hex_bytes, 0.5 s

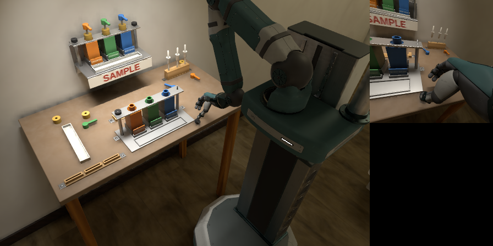R 76 816 970, -50 86 0, -7 -4 100, 45, tips 15 17 125, 21 77 125, 4 77 125. Base. Camera 1720, 1 67 74, 100 -2 0

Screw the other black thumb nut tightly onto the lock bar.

7B27908AD7B2976939879800800800800800800800800800800800800
